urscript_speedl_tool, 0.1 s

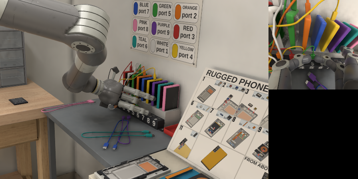R 25 412 1192, 82 43 38, 49 -19 -85, 7, tips 0 -18 158, 30 95 176, 0 13 160, -30 95 176. Base. Camera 473, 1 29 96, 100 -4 0

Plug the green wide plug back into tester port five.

speedl(in_tool([-0.004, -0.003, 0.004, 0.00, 0.00, 0.00]), a=5)
rq_move(255)
set_thumb([0.000, 0.044, -0.027])
set_index([0.000, 0.000, 0.000])
set_middle([0.000, -0.060, -0.045])
set_ring([0.000, 0.000, 0.000])
set_base([0.000, 0.000, 0.00])
